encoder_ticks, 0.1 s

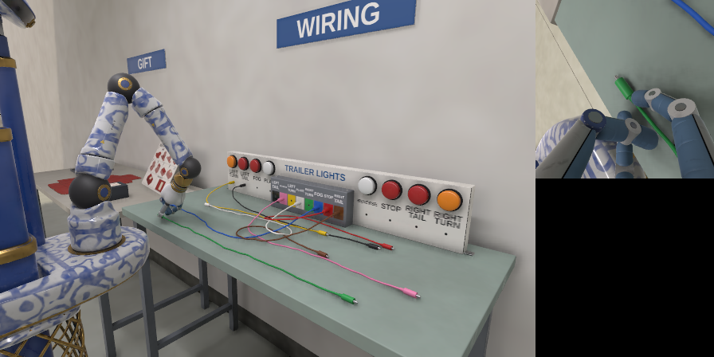R joints -19 22 -44 137 56 68 17, 335 58 31, -4 67 -74, 6 -74 -67, 24, tips 0 26 111, 15 9 147, -15 8 146. Torso joints 501. Base. Camera -343 -999 426, 76 61 -22, 62 -78 -1
1829,2303,1542,3611,2690,2827,2247,24,0,26,111,15,9,147,-15,8,146,501,0,0,2048

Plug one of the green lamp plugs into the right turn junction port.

1831,2330,1567,3621,2730,2815,2220,24,0,26,111,16,9,147,-15,8,146,501,0,0,2048
